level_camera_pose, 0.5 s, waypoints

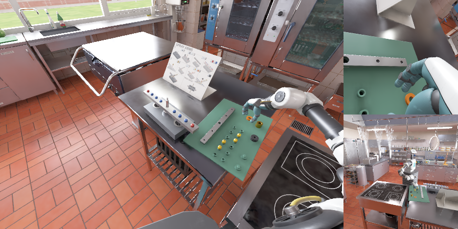R 400 518 526, -1 100 0, -17 0 98, 42, tips 15 18 125, 24 75 125, 7 75 125, -10 40 66, -21 39 60. Base. Head -17 44. Camera 622, 0 69 72, 100 0 0
R600630381499600500483500598042t500500500i500500500m500500500r500500500l500500500 B500500500 E500500

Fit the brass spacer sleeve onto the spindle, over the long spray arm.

R624639386500600500507500600043
